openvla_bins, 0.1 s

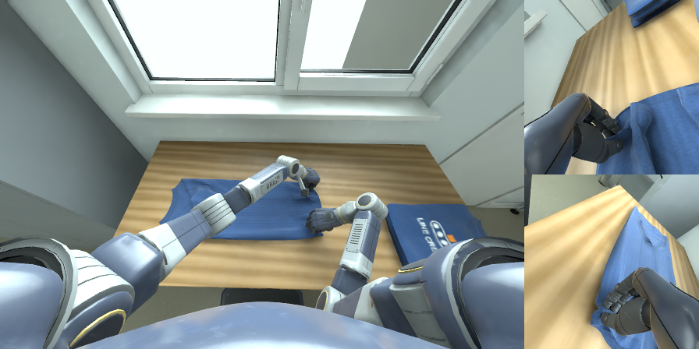R 213 222 694, -2 56 83, -100 -4 1, 5, tips 15 35 125, 21 55 126, 4 55 126, -13 54 122, -28 56 109. L 207 64 801, 2 55 84, -95 27 -15, 6, tips 16 -34 125, 21 -54 126, 4 -55 126, -12 -54 122, -28 -56 109. Base. Head 0 56. Camera 1519, 0 -56 -83

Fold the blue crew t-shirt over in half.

128 128 128 128 128 128 1 128 126 128 128 128 128 128 126 128 128 126 128 128 127 128 128 128 128 128 128 128 0 128 128 128 128 128 128 128 128 128 128 130 128 128 129 128 128 128 128 128 128
